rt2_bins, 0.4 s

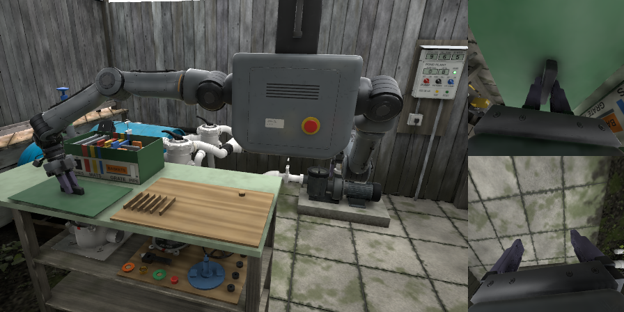R 583 -279 782, 0 0 -100, 0 100 0, 94. L -28 792 870, -2 -34 -94, 100 -9 1, 21. Base. Camera -850 -12 1373, 92 19 -35, 21 -98 2

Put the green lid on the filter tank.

0 128 128 128 128 128 128 0 128 127 128 128 128 128 227 128 128 128
